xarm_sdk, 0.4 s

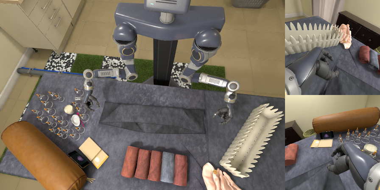R 383 -431 155, 43 56 -71, 75 -66 -6, 17, tips 15 24 124, 15 69 125, 6 44 74, -10 40 66, -22 39 60. L 348 393 145, 47 -60 -65, -66 -73 19, 24, tips 15 -19 125, 15 -74 126, 7 -44 75, -10 -40 66, -21 -39 59. Camera 653 18 1135, -38 -13 -92, -16 99 -7
right.set_servo_cartesian([383.2, -430.7, 154.8, -174.9, -44.6, 44.8])
right.set_gripper_position(153)
right.move_thumb(14.8, 24.3, 124.2)
right.move_index(15.1, 69.5, 125.2)
right.move_middle(6.4, 43.6, 74.1)
right.move_ring(-10.2, 40.4, 66.0)
right.move_little(-21.6, 39.2, 59.7)
left.set_servo_cartesian([348.4, 393.5, 144.8, 163.4, -47.6, -29.8])
left.set_gripper_position(217)
left.move_thumb(14.8, -19.4, 124.6)
left.move_index(15.0, -74.1, 125.5)
left.move_middle(6.6, -43.6, 74.7)
left.move_ring(-9.8, -40.1, 66.2)
left.move_little(-21.0, -39.2, 59.5)

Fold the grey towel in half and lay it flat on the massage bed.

finish()
